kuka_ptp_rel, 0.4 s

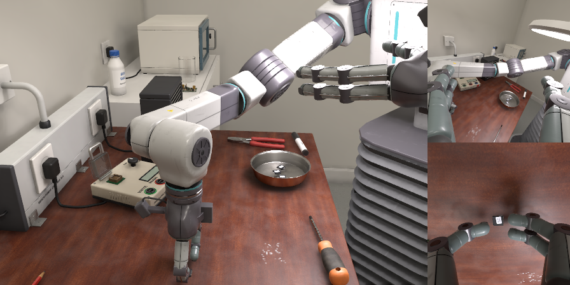R joints 77 3 -39 34 -144 91 -29, 749 -100 14, 2 0 -100, -69 -72 -1, 24, tips 0 -21 129, 12 20 130, -12 20 130. L joints 58 25 -13 100 119 -84 59, 588 70 384, -19 -98 -7, -97 17 20, 126, tips 0 75 145, 12 -74 147, -12 -74 147. Torso joints 180. Camera 1053 354 508, -57 -71 -42, -78 63 -1

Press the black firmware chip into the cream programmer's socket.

R: PTP_REL {A1 0.82, A2 -1.04, A3 -1.14, A4 -3.81, A5 0.88, A6 -1.72, A7 -0.83}
R: GRIP(24.2)
